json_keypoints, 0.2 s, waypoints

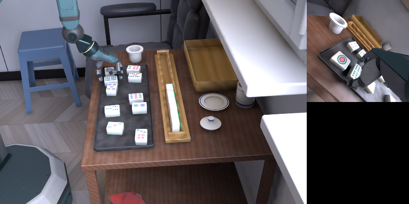R 515 167 31, 0 -1 -100, 94 34 0, 41, tips 15 8 124, 15 86 126, 6 44 74. Camera 930 -972 779, -17 79 -59, 98 19 -3
{"arm": {"points": [514.4, 168.7, 151.1, 485.9, 156.7, 31.1, 543.8, 177.3, 31.1], "thumb": [15.4, 8.1, 124.4], "index": [15.2, 85.6, 125.5], "middle": [6.2, 43.6, 74.3]}}

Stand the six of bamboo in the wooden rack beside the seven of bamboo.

{"arm": {"points": [514.2, 168.7, 151.2, 488.9, 157.8, 31.3, 540.4, 176.0, 31.2], "thumb": [15.4, 13.1, 124.3], "index": [15.2, 80.6, 125.5], "middle": [6.1, 43.6, 74.4]}}
